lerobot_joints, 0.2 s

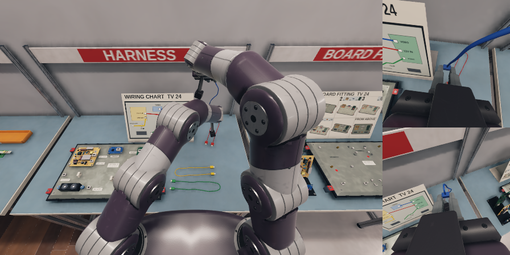R joints -23 28 -16 93 -44 49 56, 589 -93 474, 66 -29 -70, -26 -95 15, 17. L joints -35 55 0 76 115 -29 -95, 628 -90 217, 68 6 -73, -2 -99 -10, 17. Torso joints 806. Base. Camera 21 -2 828, 65 -1 -76, -1 -100 0
{"right_j1.pos": -23.1, "right_j2.pos": 28.4, "right_j3.pos": -16.5, "right_j4.pos": 93.0, "right_j5.pos": -43.9, "right_j6.pos": 49.2, "right_j7.pos": 56.5, "right_grip.pos": 18, "left_j1.pos": -35.2, "left_j2.pos": 54.9, "left_j3.pos": 0.0, "left_j4.pos": 76.2, "left_j5.pos": 115.1, "left_j6.pos": -29.1, "left_j7.pos": -95.1, "left_grip.pos": 18, "t1.pos": 805.8, "forward.pos": 0.0, "left.pos": 0.0, "turn_left.pos": 0.0}

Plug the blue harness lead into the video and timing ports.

{"right_j1.pos": -23.2, "right_j2.pos": 28.4, "right_j3.pos": -16.5, "right_j4.pos": 93.0, "right_j5.pos": -44.0, "right_j6.pos": 49.2, "right_j7.pos": 56.5, "right_grip.pos": 0, "left_j1.pos": -34.9, "left_j2.pos": 54.2, "left_j3.pos": 0.5, "left_j4.pos": 77.1, "left_j5.pos": 114.1, "left_j6.pos": -28.7, "left_j7.pos": -94.1, "left_grip.pos": 0, "t1.pos": 805.8, "forward.pos": 0.0, "left.pos": 0.0, "turn_left.pos": 0.0}
